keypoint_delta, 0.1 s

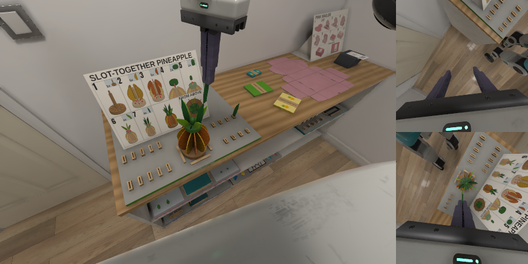R 28 208 349, 1 100 0, -75 1 66, 2. L -553 199 99, 0 100 0, 96 0 -29, 70. Base. Head -18 52. Camera 531, 0 79 62, 100 0 0

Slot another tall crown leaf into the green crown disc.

R473531497498500507499500492 L500500500500499501500500501 B500500500
